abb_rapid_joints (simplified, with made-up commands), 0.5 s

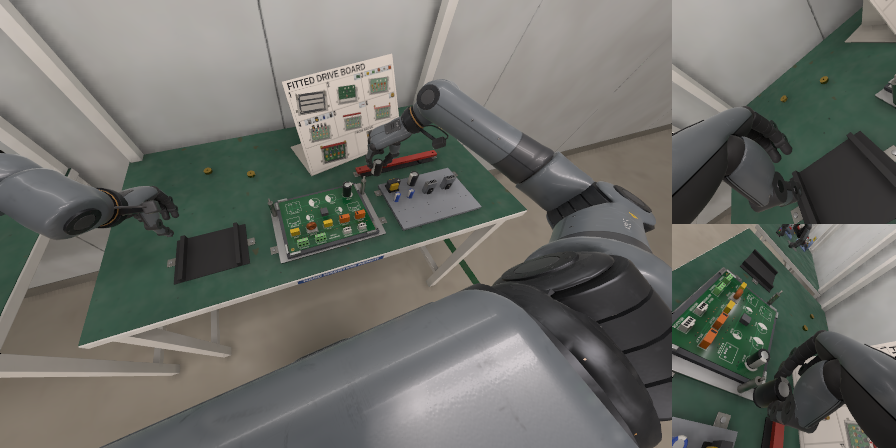R joints 18 69 -11 104 97 -68 -54, 559 -330 126, 18 -2 -98, 32 95 4, 13, tips 16 25 124, 25 65 125, 6 45 63, -14 43 56. L joints 67 91 -71 117 -113 51 -129, 527 229 150, 0 0 -100, -100 6 0, 35, tips 17 -21 124, 26 -72 125, 6 -72 125, -13 -40 66. Torso joints 647. Base. Head -21 56. Camera 116 -26 577, 52 -20 -83, -36 -93 0
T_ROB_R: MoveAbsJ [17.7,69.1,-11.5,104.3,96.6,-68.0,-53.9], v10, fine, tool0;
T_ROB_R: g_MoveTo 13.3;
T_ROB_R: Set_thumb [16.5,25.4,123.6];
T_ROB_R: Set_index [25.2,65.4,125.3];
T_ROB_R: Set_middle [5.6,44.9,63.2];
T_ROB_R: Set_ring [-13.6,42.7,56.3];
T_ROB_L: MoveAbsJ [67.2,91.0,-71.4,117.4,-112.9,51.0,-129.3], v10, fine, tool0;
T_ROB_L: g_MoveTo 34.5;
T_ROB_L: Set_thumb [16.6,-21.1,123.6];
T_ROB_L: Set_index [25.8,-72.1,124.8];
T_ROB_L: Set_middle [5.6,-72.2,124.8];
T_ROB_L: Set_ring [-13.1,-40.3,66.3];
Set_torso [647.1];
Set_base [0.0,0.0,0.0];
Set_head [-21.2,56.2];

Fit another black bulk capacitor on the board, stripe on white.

T_ROB_R: MoveAbsJ [26.0,61.9,-24.8,113.0,80.3,-62.2,-33.5], v300, fine, tool0;
T_ROB_R: g_MoveTo 0.0;
T_ROB_R: Set_thumb [19.9,39.3,120.3];
T_ROB_R: Set_index [24.2,52.3,121.3];
T_ROB_R: Set_middle [5.6,44.7,63.8];
T_ROB_R: Set_ring [-13.4,42.5,56.6];
T_ROB_L: MoveAbsJ [67.1,90.9,-71.5,117.4,-113.1,50.9,-129.2], v10, fine, tool0;
T_ROB_L: Set_thumb [16.7,-21.7,123.6];
T_ROB_L: Set_index [26.2,-71.6,124.8];
T_ROB_L: Set_middle [5.6,-71.4,124.7];
T_ROB_L: Set_ring [-13.2,-40.3,66.4];
Set_torso [648.3];
Set_base [0.0,-0.1,0.0];
